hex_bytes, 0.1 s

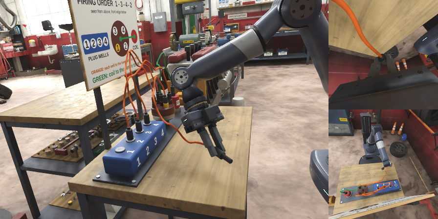R 111 336 600, 30 81 -50, 83 4 56, 20. Camera 1221, -3 32 95, 99 10 0

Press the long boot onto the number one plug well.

81E77B7477F590C79AFEF
